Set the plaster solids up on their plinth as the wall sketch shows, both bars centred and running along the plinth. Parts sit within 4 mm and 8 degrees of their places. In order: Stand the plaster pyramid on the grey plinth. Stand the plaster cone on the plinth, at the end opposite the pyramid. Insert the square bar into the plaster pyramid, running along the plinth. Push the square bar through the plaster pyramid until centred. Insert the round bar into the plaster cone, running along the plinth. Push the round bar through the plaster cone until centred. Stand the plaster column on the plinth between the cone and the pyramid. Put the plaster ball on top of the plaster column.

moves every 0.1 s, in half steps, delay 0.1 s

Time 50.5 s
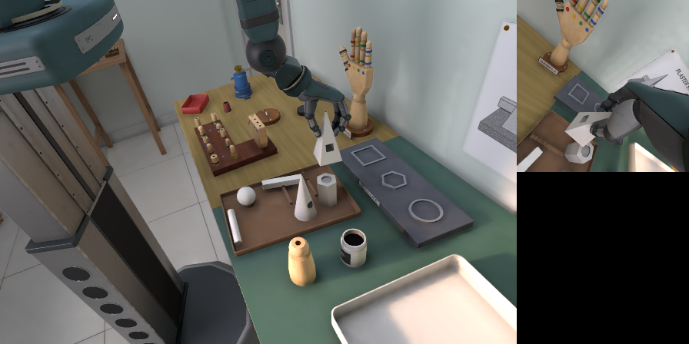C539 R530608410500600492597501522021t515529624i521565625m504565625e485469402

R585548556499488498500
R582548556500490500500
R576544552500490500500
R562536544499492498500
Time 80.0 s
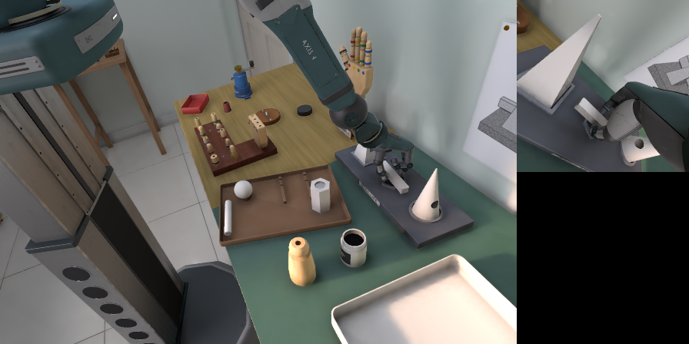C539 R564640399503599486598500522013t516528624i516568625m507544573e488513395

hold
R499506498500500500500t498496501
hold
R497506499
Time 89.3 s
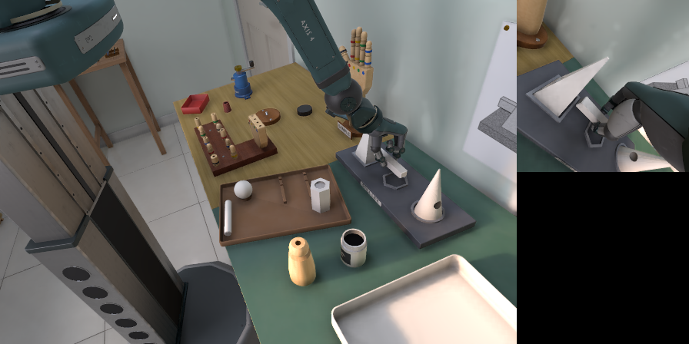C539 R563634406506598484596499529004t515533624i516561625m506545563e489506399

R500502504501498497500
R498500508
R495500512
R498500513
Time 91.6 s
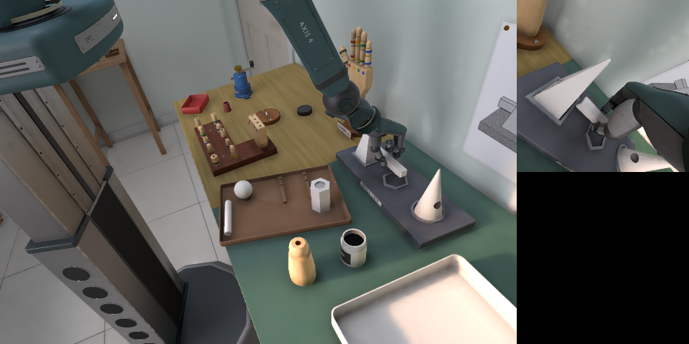C539 R563634406508598484596497529004t515533624i516561625m506545563e489507399

R502502492499500498500
R500500496
R499500498
hold
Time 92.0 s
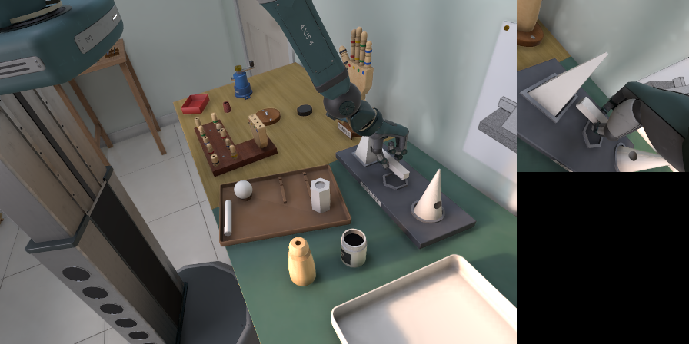C539 R564635404509598484596496529004t515533624i516561625m506545563e489507398

hold
R498500508
R496500514501500502500
R495500516501500502500
R496500514501500502500
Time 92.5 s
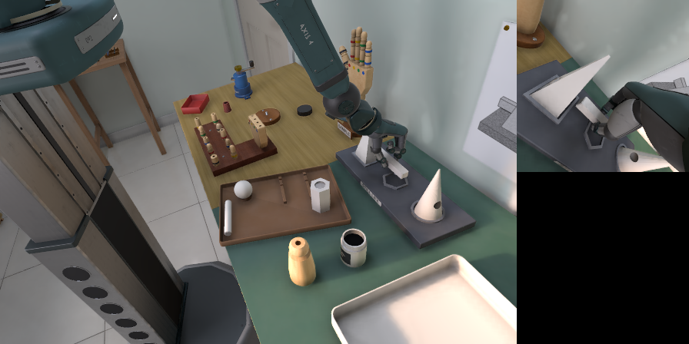C539 R563635406508598485596497529004t515533624i516561625m506545563e489507399

R495500512
R497498511502500499500
hold
hold
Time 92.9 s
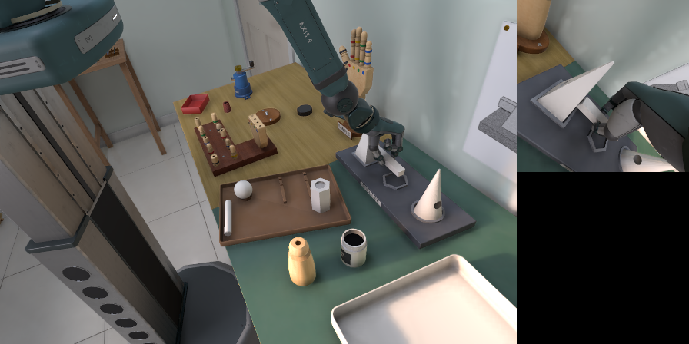C539 R562635409508599486596496529004t515533624i516561625m506545563e488506400

hold
hold
hold
R499500503
hold
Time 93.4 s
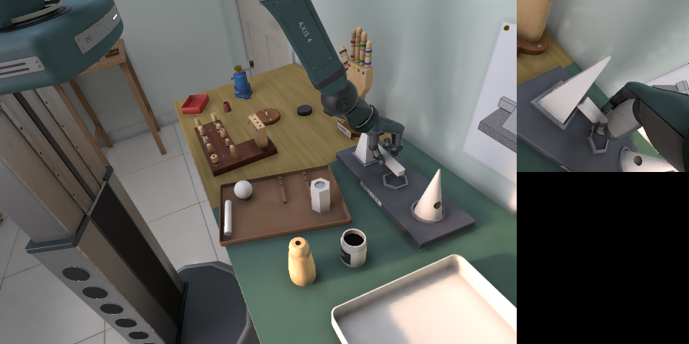C539 R562635409508599486596496529004t515533624i516561625m506545563e488506400

hold
hold
R502500492
R505498484500502500500
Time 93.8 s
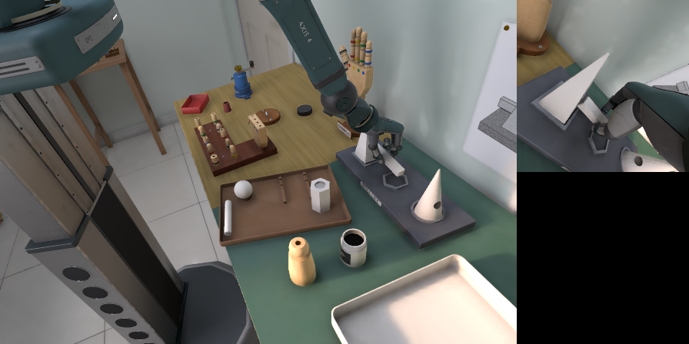C539 R562635409508599486596496529004t515533624i516561625m506545563e488507400

hold
R502498495
hold
hold
hold
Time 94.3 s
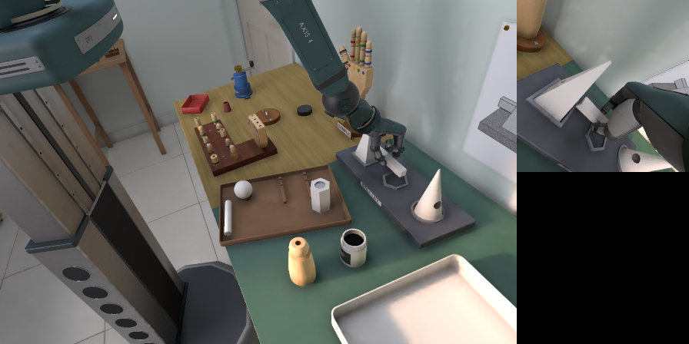C539 R563634407508599486596496528004t515533624i516561625m506545563e489507399

hold
R499500494498500501500
R497500490
R498498492498500501500
hold
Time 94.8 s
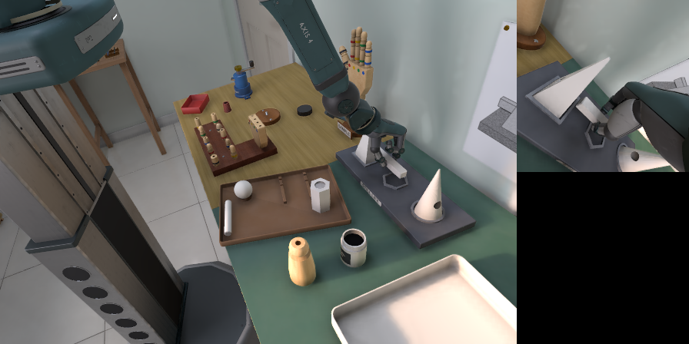C539 R563635406508599485596497528004t515533624i516561625m506545563e489506399

R500500500
hold
hold
R500500504t503509498
R501500506
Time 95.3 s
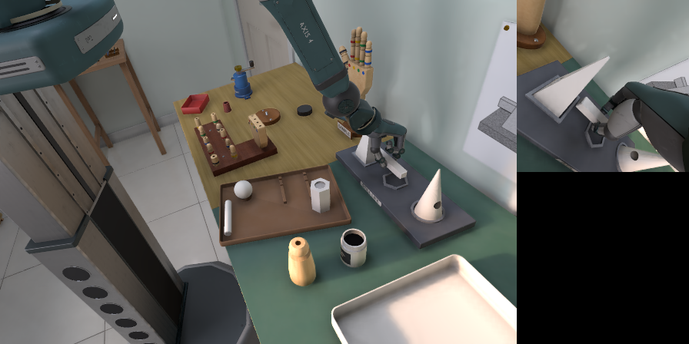C539 R563635406507599485596497528004t515533624i516561625m506545563e489506399

R499500510502498499500
R498500513
R497500511t500510497
R496500509
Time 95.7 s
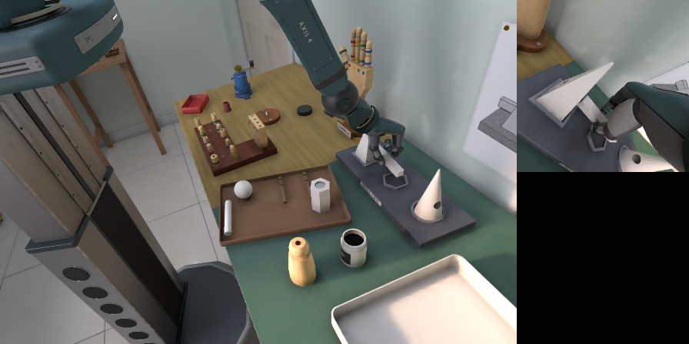C539 R562635408508599485596497529004t517533624i516561625m506545563e489506400

R498500508
hold
hold
hold
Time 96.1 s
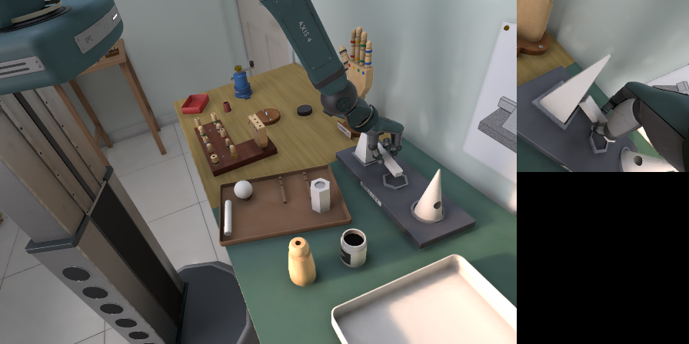C539 R562635409508599486596497529004t516533624i516561625m506545563e488506400

R501500493
R504500486500502500500
R507500483500504500500
R507500483
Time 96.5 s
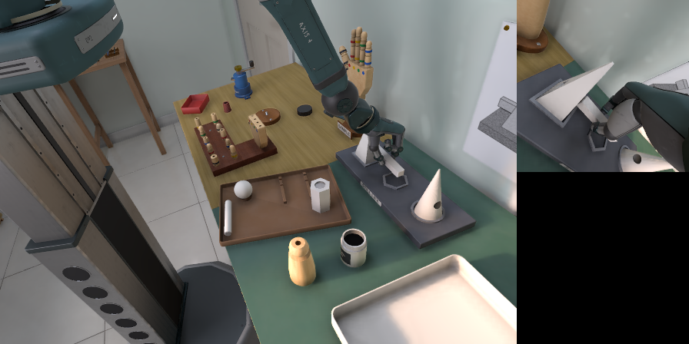C539 R563635407508599486596497528004t516533624i516561625m506545563e489507399

hold
R500500496
hold
hold
R500498500
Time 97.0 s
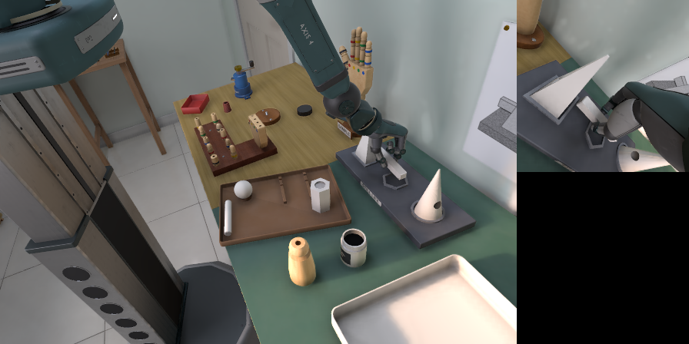C539 R563635405508599485596497527004t516533624i516561625m506545563e489507398

R499498503498498501500
hold
R499498503498498501500
R499498503498496501500
R499498503496496502500
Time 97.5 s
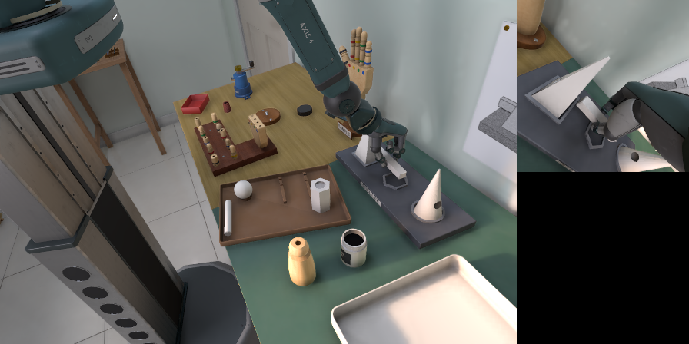C539 R563635406507598484596498529004t516533624i516561625m506545563e489506399

hold
R501500502498498501500
R499500503498496501500
R499498503
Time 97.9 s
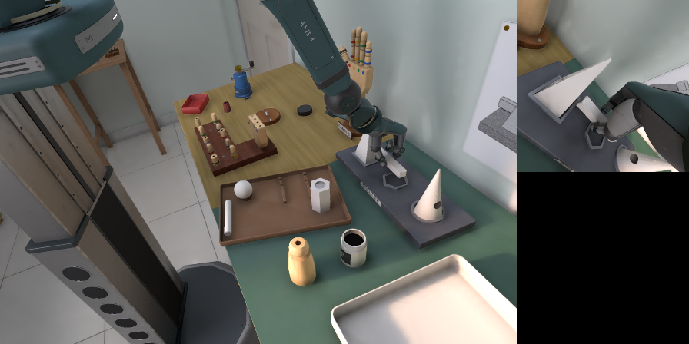C539 R563634406507598483595499531004t516533624i516561625m506545563e489506399

hold
Rt499509497
R500500500
hold
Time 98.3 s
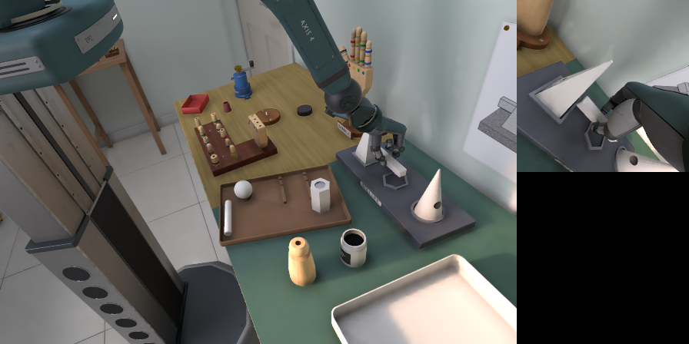C539 R563634407507598482595499532004t515533624i516561625m506545563e489506399

hold
R498500501
R498500501502502499500
R499500503
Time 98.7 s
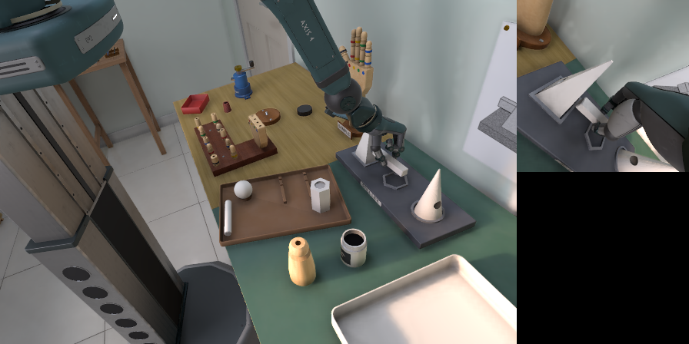C539 R563634407507598482595499532004t514533624i516561625m506545563e489506399

R498500505
R498500508
R498500508t502510497
R498500508503500501500
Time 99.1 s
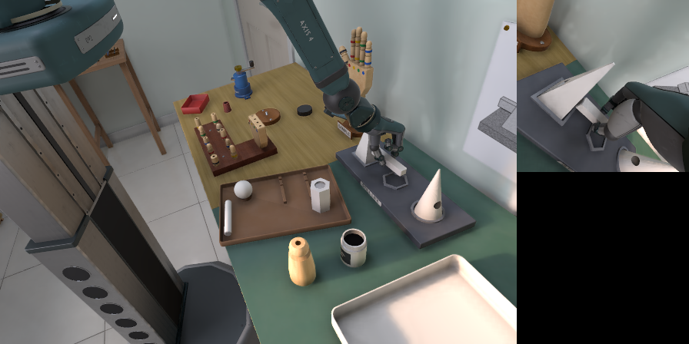C539 R562634408507598483595499532004t514533624i516561625m506545563e489506400

R498500508
hold
hold
hold
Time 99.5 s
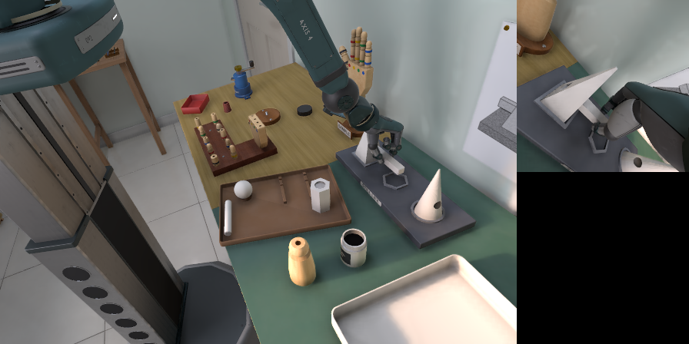C539 R562635409506599484595499531004t515533624i516561625m506545563e488506401

R505504484503506501500
R511510465504512500500
R512514455505516502500
R511518453505516502500
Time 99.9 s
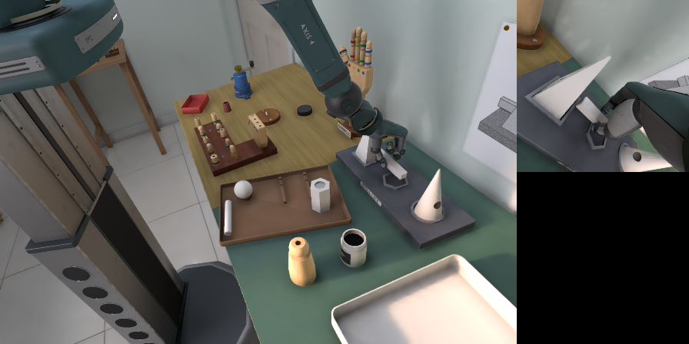C539 R564636404505599486597499524004t515533624i516561625m506545563e488509397

R508524468503510501500
R503528485
R501518497500502500500
hold
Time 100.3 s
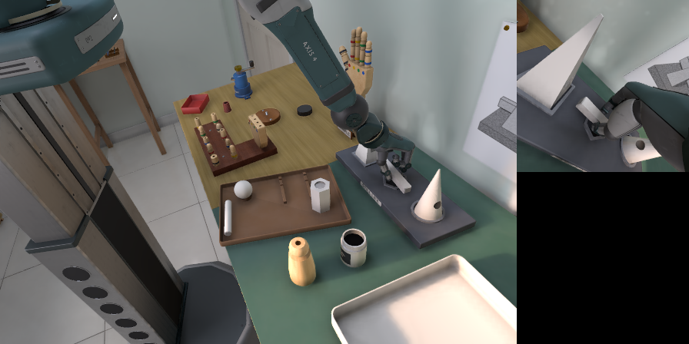C539 R565641400504599488598499520004t515533624i516561625m506545563e487515395

hold
Rt501507498i500493498
Rt500502499i500498499
Rt500499500i500501500
Rt500497500i500503500
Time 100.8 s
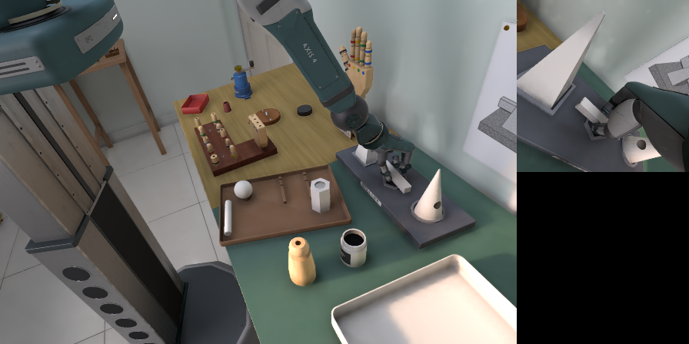C539 R565641400504599488598499520006t515533624i516562625m506545563e487515395

Rt500495500i500504500
hold
Ri500503500
Rt500495501
Rt500494501i500504500
R500500500497496499500t501494501
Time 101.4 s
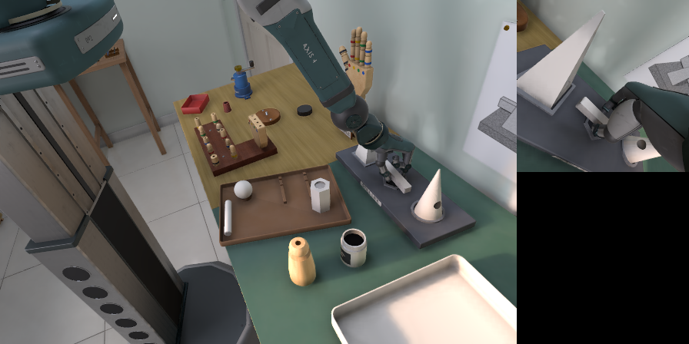C539 R565641400504599488598499519008t515531623i516565625m506545563e487515395

R498500501496494500500t501493501i501504501
R498500501496494500500
R498500501496494500500t500493502i500504502
Rt500492502i500504501
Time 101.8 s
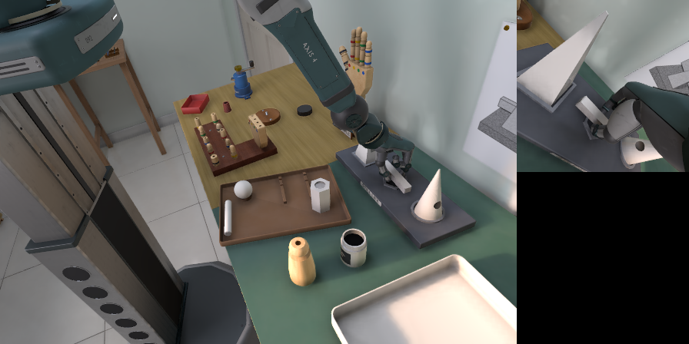C539 R565641399504599485597499524010t515530623i516566625m506545563e487515395

hold
hold
Rt500501501i499497500m500499512
Rt500502501
Rt500503500i499496500
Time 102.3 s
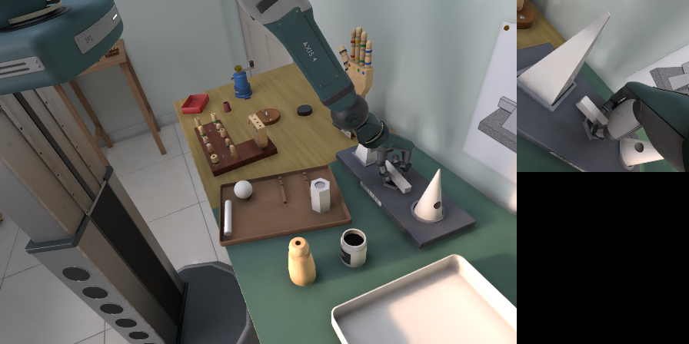C539 R565641399504599484597499524009t515530624i516565625m506543569e487514395

Rt500504500i500495500
Rt500504500i500495500
Rt501502499i501497499
Rt501506498i501494498m500500497
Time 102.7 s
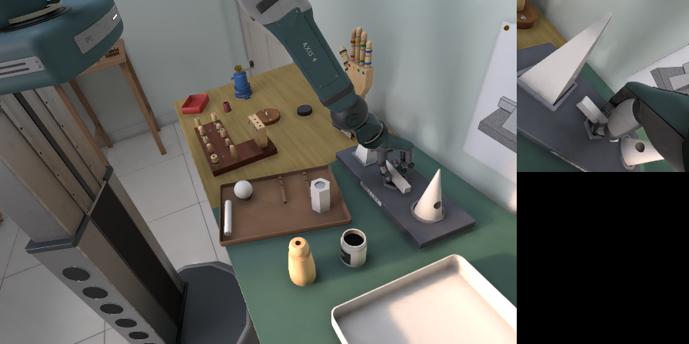C539 R565641400504599485597500524005t515533625i515562626m506544575e487515395

Rt502511496i502490496
R501492502m500500497
R498476505500498500500t501511497i501490497m500500497
R497466511498496501500m500500497
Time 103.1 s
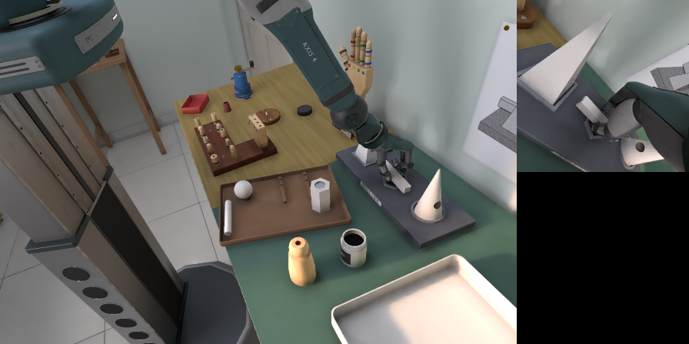C539 R565640400504599485597500524004t515534624i516561625m506544571e488512396

R493470520496492500500m500500497
R493478524496490500500m500500497
R494486519
R495492512500496500500m500500497
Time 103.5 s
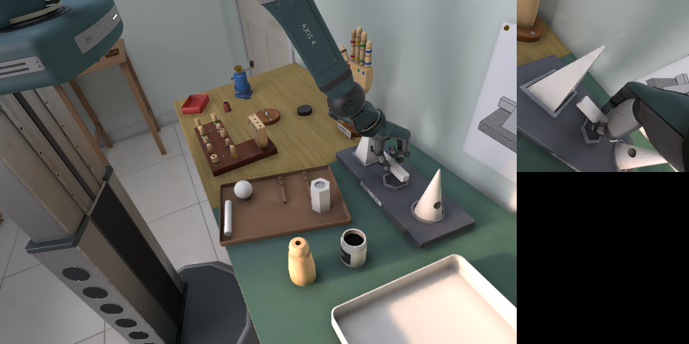C539 R563634404505598482595500530004t515534624i515562625m506544568e489506398

R498498505500498500500
Rm500500497
R500500500
hold
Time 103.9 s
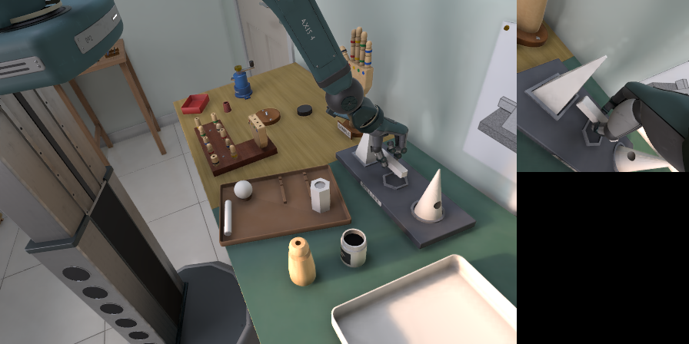C539 R563634405505598482595500531004t515534624i515562625m507544564e489505398

R499500503m500501498
R500502504500498500500
R499502507
R499502507
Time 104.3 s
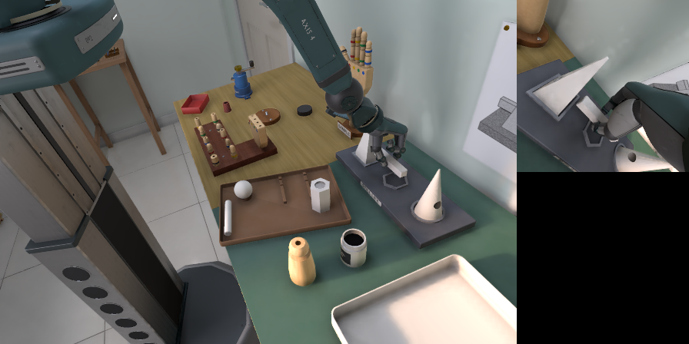C539 R563634406505598482595500531004t515534624i515562625m507545562e489506399

R498500508
R496500509502498499500
R495500512
R497500511
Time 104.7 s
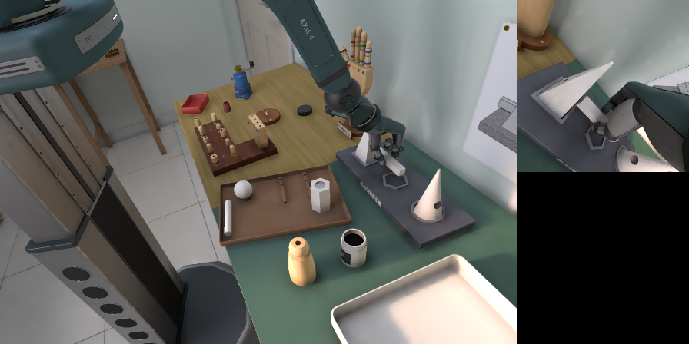C539 R562634408506598483595500532004t515534624i515562625m507545562e489506400

R498500508
hold
hold
hold
R499500507502500499500
